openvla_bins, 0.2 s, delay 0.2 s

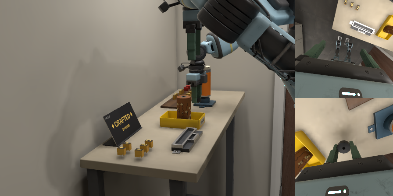R 217 7 1621, 4 98 22, 51 -20 83, 35. L 134 -128 1055, 4 97 23, 25 -23 94, 110. Base. Camera 443, -4 -97 -23

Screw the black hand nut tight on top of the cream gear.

127 92 121 130 135 128 57 128 128 128 128 128 128 255 128 128 128
